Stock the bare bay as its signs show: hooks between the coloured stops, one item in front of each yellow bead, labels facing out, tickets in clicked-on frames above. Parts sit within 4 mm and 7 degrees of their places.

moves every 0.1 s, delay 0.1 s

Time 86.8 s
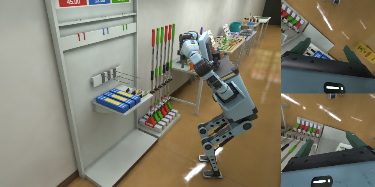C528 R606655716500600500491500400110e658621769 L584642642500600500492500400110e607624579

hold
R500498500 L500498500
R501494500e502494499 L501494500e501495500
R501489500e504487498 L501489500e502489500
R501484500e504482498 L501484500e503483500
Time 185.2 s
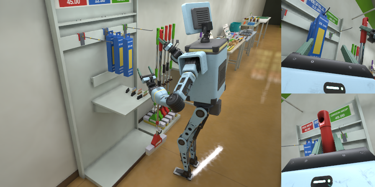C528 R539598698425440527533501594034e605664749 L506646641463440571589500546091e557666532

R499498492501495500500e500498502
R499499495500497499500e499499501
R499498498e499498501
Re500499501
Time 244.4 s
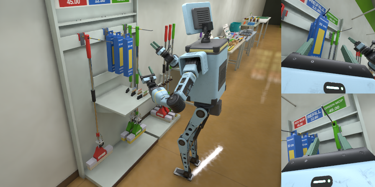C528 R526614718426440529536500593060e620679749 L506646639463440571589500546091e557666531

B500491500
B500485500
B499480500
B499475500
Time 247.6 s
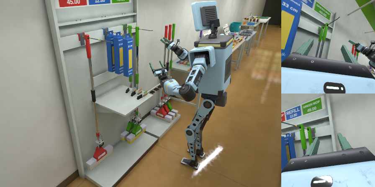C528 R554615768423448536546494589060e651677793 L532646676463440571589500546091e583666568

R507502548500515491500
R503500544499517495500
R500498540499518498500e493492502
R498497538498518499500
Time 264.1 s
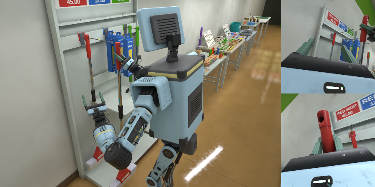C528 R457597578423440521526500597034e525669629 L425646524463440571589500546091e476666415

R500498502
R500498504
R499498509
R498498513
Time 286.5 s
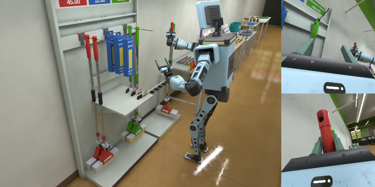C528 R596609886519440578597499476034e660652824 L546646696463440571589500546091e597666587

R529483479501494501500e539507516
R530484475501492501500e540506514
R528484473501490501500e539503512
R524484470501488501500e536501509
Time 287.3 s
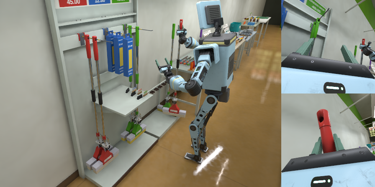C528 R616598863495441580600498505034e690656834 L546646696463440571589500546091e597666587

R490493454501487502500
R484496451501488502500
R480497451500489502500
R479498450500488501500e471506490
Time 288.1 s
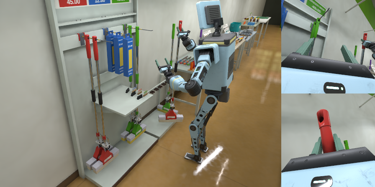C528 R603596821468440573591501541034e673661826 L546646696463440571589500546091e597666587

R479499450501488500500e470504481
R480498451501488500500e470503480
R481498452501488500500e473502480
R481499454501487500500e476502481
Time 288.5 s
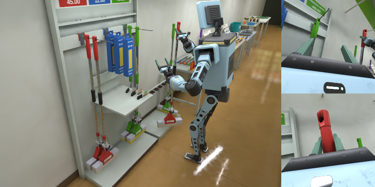C528 R594596799455440566583500556034e660663818 L546646696463440571589500546091e597666587

R482497456501485500500e479500482
R483498458500484500500e483500485
R485499460500484500500e486499486
R486498461501483500500e489499489
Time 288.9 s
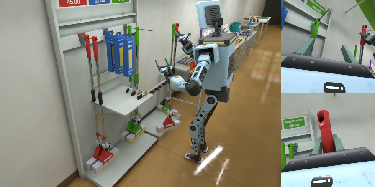C528 R586596779442440555569501573034e650664810 L546646695463440571589500546091e597666587

R487499463501483499500e492499492
R489498467501483499500e494498495
R490498469501484499500e495498496
R491499473501486499500e496498497
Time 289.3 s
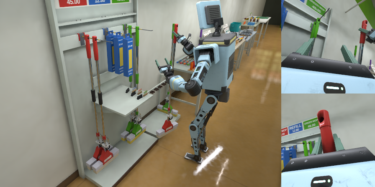C528 R581596763430440539548501588034e646664805 L546646695463440571589500546091e597666587

R493498477501488500500e496497498
R495498481501490500500e497498499
R496499486501493500500e497499499
R497498490501495500500e498498499
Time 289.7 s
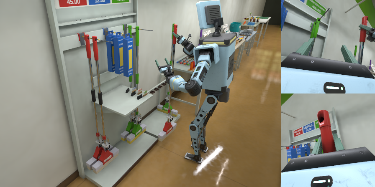C528 R578596752424440525531500595034e644664803 L546646695463440571589500546091e597666587

R498498494501497500500e499498500
R499498497e500498501
Re500498501
hold
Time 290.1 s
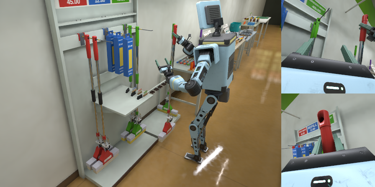C528 R577596749423439520526500597034e644664803 L546646695463440571589500546091e597666587

R500499501500500499500
R500498500
hold
hold
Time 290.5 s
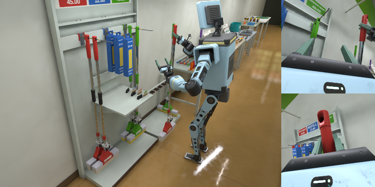C528 R577596749423440520526499597034e644664803 L546646695463440571589500546091e597666587

hold
hold
R500498500500500501500 B500502500
B500503500
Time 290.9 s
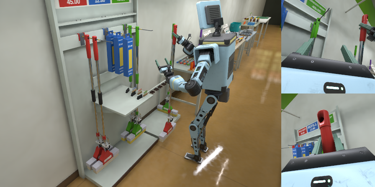C528 R577596749422440520526500597034e644664803 L546646695463440571589500546091e597666587

B500505500
B500507500
B501509500
B501511500
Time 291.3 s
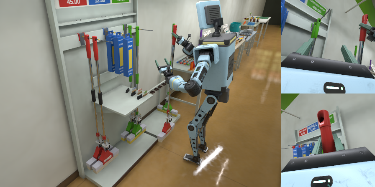C528 R576596748423440520526500597034e643664801 L545646694463440571589500546091e596666585

B501512500
B500513500
B500515500
B501517500
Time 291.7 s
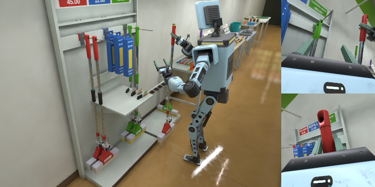C528 R572596744423440520526499597034e640664797 L542646690463440571589500546091e593666581

B501519500
B501520500
B501522500
B501523500
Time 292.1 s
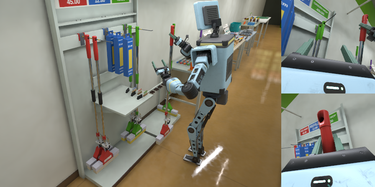C528 R569596738423440520526500597034e635664790 L538646684463440571589500546091e589666575

B501525500
B501526500
B501527500
R500498500 B502529500
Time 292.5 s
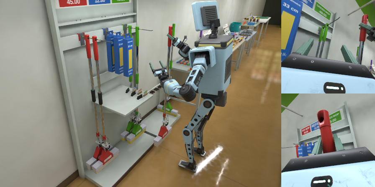C528 R562596728423440520526500597034e629664782 L531646674463440571589500546091e583666566

B502530500
B501531500
B501532500
B501533500
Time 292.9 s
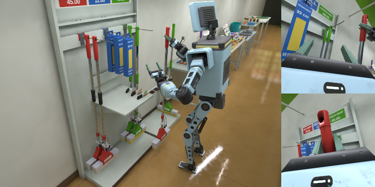C528 R554596718423440520526500597034e621664771 L523646664463440571589500546091e575666555

B502534500
B502535500
B502536500
B502537500
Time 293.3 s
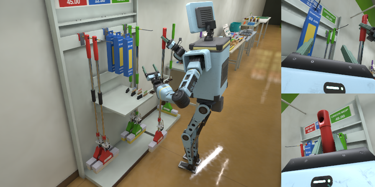C528 R546596706423440521526500597034e613664759 L515646652463440571589500546091e566666543

B502538500
B501538500
B501539500
B502539500
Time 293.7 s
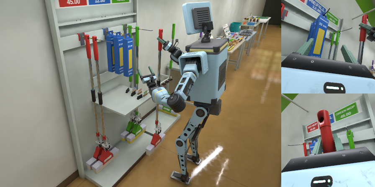C528 R536596692423440520526499597034e603664746 L505646638463440571589500546091e557666530

B502540500
B502540500
B502540500
B502540500
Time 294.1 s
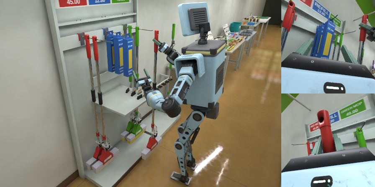C528 R526596678423440521526500597034e593664731 L495646624463440571589500546091e547666515

B502541500
B502541500
B502541500
B502541500
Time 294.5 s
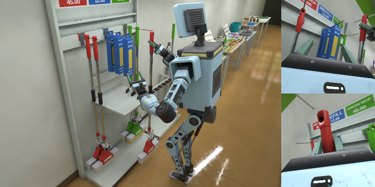C528 R516596663423440520526500597034e583664717 L485646609463440571589500546091e536666501

B502541500
B501540500
B501540500
B502540500
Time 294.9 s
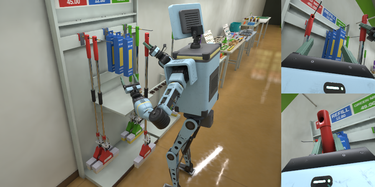C528 R505596649423440520526500597034e573664702 L474646595463440571589500546091e526666486

B502539500
B502538500
B502538500
B502537500
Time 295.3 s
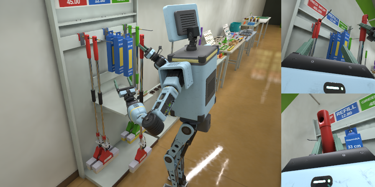C528 R495596635423440521526500597034e563664688 L464646581463440571589500546091e516666472

B502537500
B501536500
B501535500
B502534500
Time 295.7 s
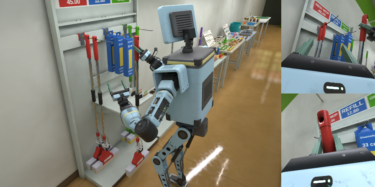C528 R487596623423440520526500597034e553664675 L456646569463440571589500546091e507666459

B502533500
B501532500
B501531500
B501529500
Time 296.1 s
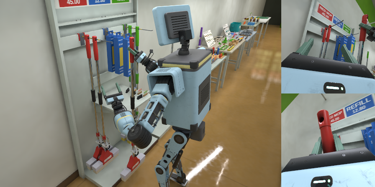C528 R477596610423440521526500597034e545664663 L447646556463440571589500546091e498666447

B502528500
B502527500
B501526500
B501524500
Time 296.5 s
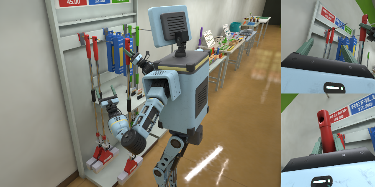C528 R470596599423440521526500597034e538664653 L440646545463440571589500546091e491666437

B501523500
B501521500
B501520500
B501518500
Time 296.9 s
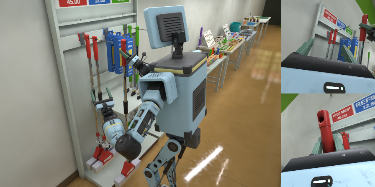C528 R465596591423440520526500597034e532664645 L434646537463440571589500546091e485666429

B501517500
B500515500
B500513499
B501511500
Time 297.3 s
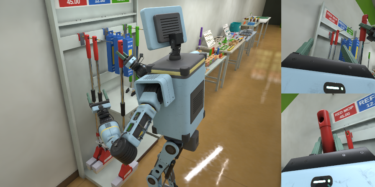C528 R461596586423440521526500597034e528664638 L430646532463440571589500546091e481666423

B501510500
B500509500
B500507500
B500505500
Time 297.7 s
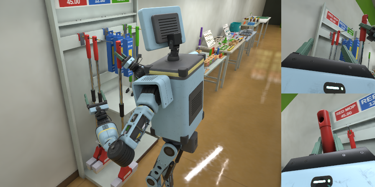C528 R458596581423440521526500597034e525664635 L427646528463440571589500546091e478666419

hold
hold
hold
hold
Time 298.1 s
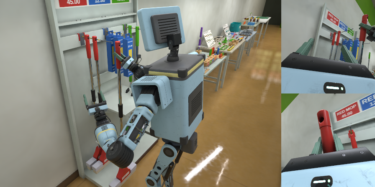C528 R457596580423440521526500597034e524664633 L426646526463440571589500546091e478666418

hold
R499498502
R499498505
R499498508
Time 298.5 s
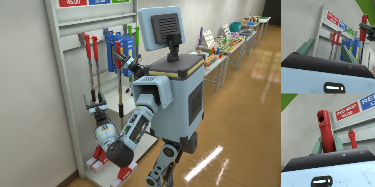C528 R457596581423440520526499597034e525664634 L426646526463440571589500546091e478666418

R499498511
R498498515
R498498519
R498498521
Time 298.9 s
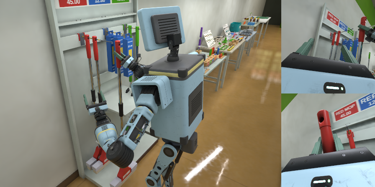C528 R456596585423440521526500597034e527664637 L426646526463440571589500546091e478666418

R497498521
R497498521
R498498519
R498498516
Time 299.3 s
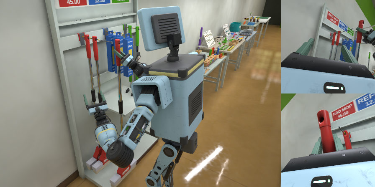C528 R455596595423440520526500597034e533663643 L426646526463440571589500546091e478666418

R498498514
R499498510
R499498505
R499498502499500500500
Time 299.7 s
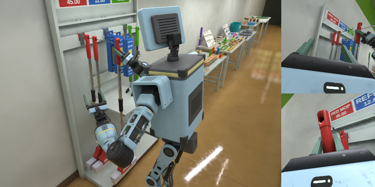C528 R454596601423440520526499597034e537662647 L426646526463440571589500546091e478666418

hold
hold
hold
hold
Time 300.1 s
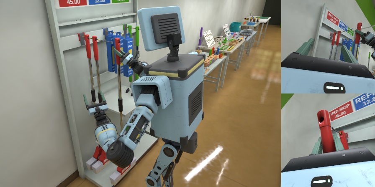C528 R454596601423440521526500597034e537662647 L426646526463440571589500546091e478666418

hold
R501498500
hold
R501498500
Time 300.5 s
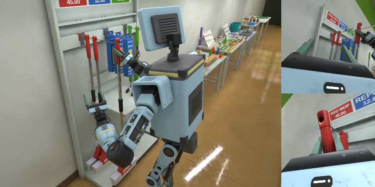C528 R454596601423440521526500597034e537662647 L426646526463440571589500546091e478666418

hold
hold
R497499502
R493500504
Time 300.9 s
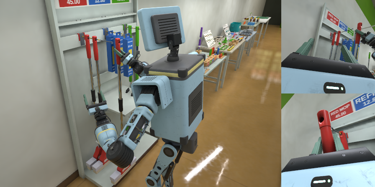C528 R455596601423440520526500597034e537662647 L426646526463440571589500546091e478666418

R490500506
R488500508
R488499508
R488499508
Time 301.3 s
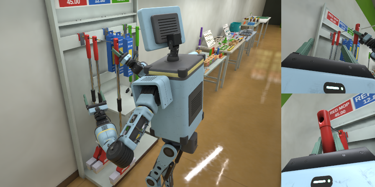C528 R451597603423440521526500597034e537662647 L426646526463440571589500546091e478666418

R488498509e499494503
R488499509500500499500e499494503
R487500509e499496501
R485501511e498497500
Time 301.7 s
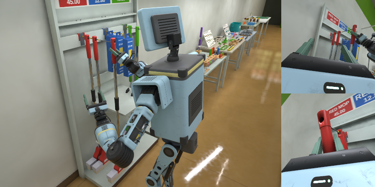C528 R445597607423440520526500597034e537661648 L426646526463440571589500546091e478666418

R483500511e497497499
R482501512e496497499
R480499514e495496499
R478499516e494495498
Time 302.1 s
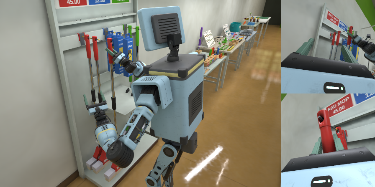C528 R438598612423440521526500597034e536660647 L426646526463440571589500546091e478666418

R482500513e495495498
R487501510e496497499
R491502507e498499499
R494501504e498499499
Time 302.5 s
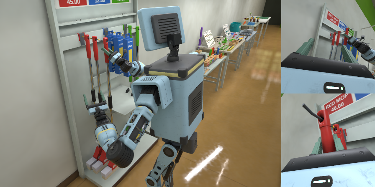C528 R430599618423440520526500597034e534659646 L426646526463440571589500546091e478666418

Re499498499
hold
R500498500
hold
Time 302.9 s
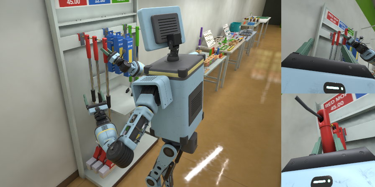C528 R429600619423440520526500597034e533659646 L426646526463440571589500546091e478666418

hold
hold
hold
hold
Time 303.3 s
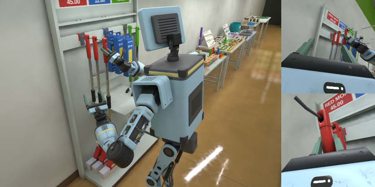C528 R428600619422441521526500597034e533659646 L426646526463440571589500546091e478666418

hold
hold
R500500499500500501526
hold
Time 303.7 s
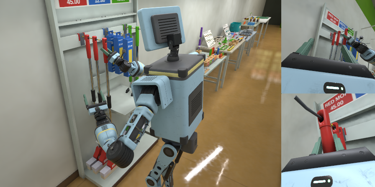C528 R428600619422441521526500597034e533659646 L426646526463440571589500546091e478666418

hold
hold
R500501500
R504501499
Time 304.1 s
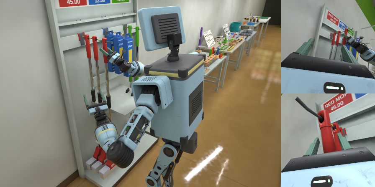C528 R429600619423440521526500597060e533659646 L426646526463440571589500546091e478666418

R510503498
R518506495
R526509493
R530512489500501500500
